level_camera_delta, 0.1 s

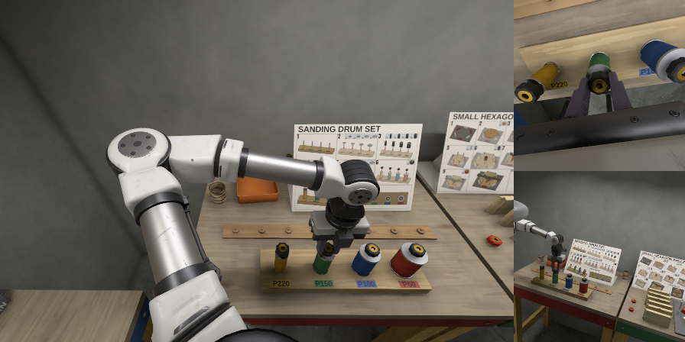R 173 502 287, -1 100 0, 100 1 5, 29. Base. Head 0 41. Camera 632, 0 66 75, 100 0 0

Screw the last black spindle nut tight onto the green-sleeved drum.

R500499501499557500472 B500500500 E500500
